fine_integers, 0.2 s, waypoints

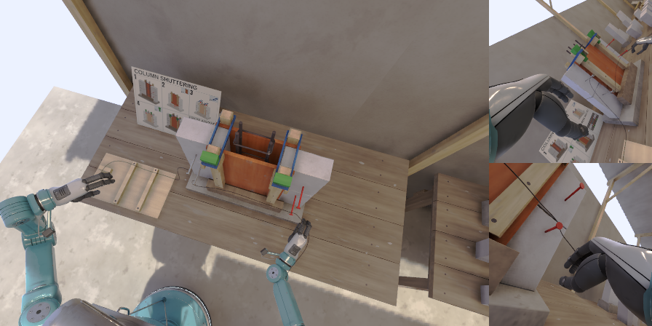R 678 -464 116, 87 -14 -47, 40 -33 85, 18, tips 15 30 124, 21 65 125, 5 63 125. L 556 236 363, 50 -28 -82, -57 61 -56, 66, tips 15 -6 125, 21 -87 126, 4 -87 126. Base. Camera 460 -260 1203, 35 8 -93, 29 -96 2
67839,-46371,11578,18691,12009,9942,1832,1491,3049,12433,2121,6463,12539,460,6298,12480,55588,23613,36312,-10573,24755,-6736,6590,1537,-609,12459,2123,-8708,12584,449,-8690,12560,0,0,0

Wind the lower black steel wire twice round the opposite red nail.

65207,-46054,10809,18875,11714,9713,1806,1497,3043,12411,2110,6598,12552,454,6096,12489,55577,23593,36333,-10570,24754,-6738,6617,1504,-542,12458,2119,-8738,12574,455,-8697,12558,-1,-3,-2
